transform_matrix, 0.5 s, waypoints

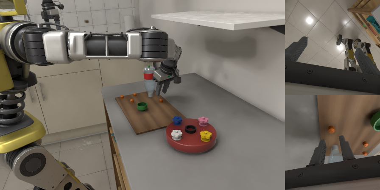R 521 -244 61, 6 37 -93, -99 17 0, 32. L 374 402 323, 0 0 -100, 0 -100 0, 110. Base. Camera -189 -830 450, 65 65 -40, 68 -73 -7
right matrix: -0.159 -0.985 0.063 0.521 -0.914 0.171 0.368 -0.244 -0.373 0.001 -0.928 0.061; gripper: 0.032
left matrix: 1.000 0.000 0.000 0.374 0.000 -1.000 0.000 0.402 0.000 0.000 -1.000 0.323; gripper: 0.110
base: 0.000 0.000 0.000

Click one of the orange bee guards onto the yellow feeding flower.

right matrix: -0.159 -0.985 0.062 0.520 -0.914 0.171 0.368 -0.244 -0.373 0.001 -0.928 0.026
left matrix: 1.000 0.000 0.000 0.374 0.000 -1.000 -0.001 0.402 0.000 0.001 -1.000 0.323
